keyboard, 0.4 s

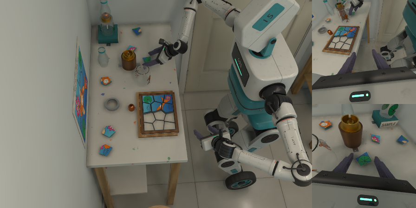R -21 1609 1352, -67 70 25, 35 0 94, 83. L 251 1526 839, -26 64 72, 94 0 35, 65. Base. Camera 2433, 1 84 54, 100 -2 0

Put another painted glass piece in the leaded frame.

R> x27
